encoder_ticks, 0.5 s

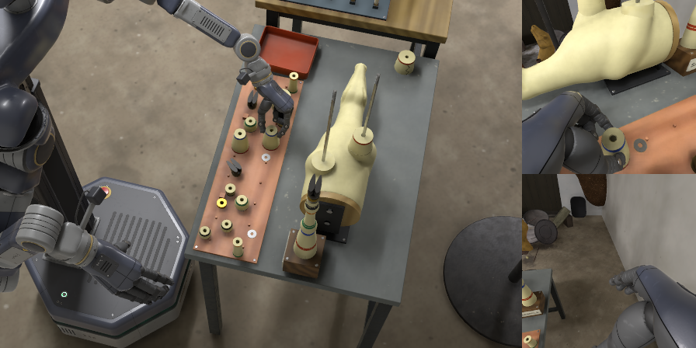R joints 99 42 -48 132 67 -100 41, 351 -336 443, 25 43 -87, 87 -50 0, 96, tips 15 -12 123, 21 106 124, 4 106 125, -13 107 122, -28 104 102. L joints 80 40 -106 65 95 -30 -27, 469 244 61, -4 -50 -86, -100 7 0, 18, tips 16 -22 125, 15 -67 126, 7 -44 68, -10 -40 61, -21 -39 55. Torso joints 679. Base. Camera 685 -826 1847, -11 46 -88, 97 25 1
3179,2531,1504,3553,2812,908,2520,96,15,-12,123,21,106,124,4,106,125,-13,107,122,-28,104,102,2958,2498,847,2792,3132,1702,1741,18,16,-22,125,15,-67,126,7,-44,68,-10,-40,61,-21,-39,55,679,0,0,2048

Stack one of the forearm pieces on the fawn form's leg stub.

3178,2532,1504,3553,2812,908,2520,96,15,-12,123,21,106,124,4,106,125,-13,107,122,-28,104,102,2962,2638,806,2967,3040,1706,2009,4,17,-37,121,17,-53,122,7,-44,64,-10,-41,57,-21,-40,52,679,0,0,2048
